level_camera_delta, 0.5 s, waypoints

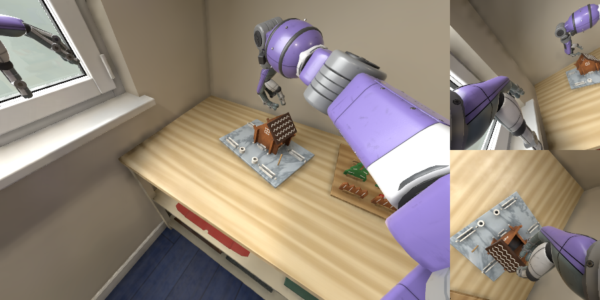R 197 312 547, 66 67 -33, -47 71 51, 20, tips 15 29 125, 24 64 125, 6 64 125, -10 41 66. L -376 137 364, 11 97 24, -40 26 -88, 96, tips 15 12 123, 21 -106 124, 4 -106 125, -13 -107 122. Base. Camera 512, 0 71 70, 100 0 0

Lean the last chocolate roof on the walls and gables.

R500500500500500500499t500500500i500501500m500501500r500500500 L500500500 B488491493
